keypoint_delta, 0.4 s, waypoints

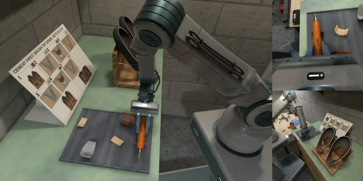R 52 634 467, -8 75 -66, -99 0 12, 25. Camera 665, 3 66 75, 100 -4 0

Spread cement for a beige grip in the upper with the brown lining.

R502445511474509512524509506
